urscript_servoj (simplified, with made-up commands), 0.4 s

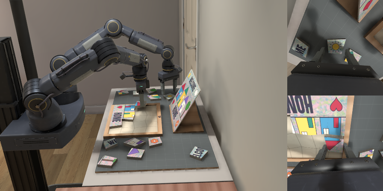R joints -14 65 34 78 -53 68 -118, 476 84 56, 0 -1 -100, -8 100 -1, 54. L joints 2 58 2 59 -25 65 -48, 628 226 49, 0 0 -100, -85 -52 0, 68. Torso joints 507. Base. Camera 536 -1329 697, -3 92 -39, 100 1 -6
right: servoj([-0.2514, 1.1318, 0.5986, 1.3655, -0.9203, 1.1880, -2.0660])
right: rq_move(129)
left: servoj([0.0336, 1.0059, 0.0383, 1.0277, -0.4300, 1.1377, -0.8451])
left: rq_move(98)
set_torso([0.507])
set_base([0.000, 0.000, 0.0000])

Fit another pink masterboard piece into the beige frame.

right: servoj([-0.2524, 1.1350, 0.5987, 1.3665, -0.9231, 1.1821, -2.0704])
right: rq_move(134)
set_base([0.000, 0.000, 0.0002])
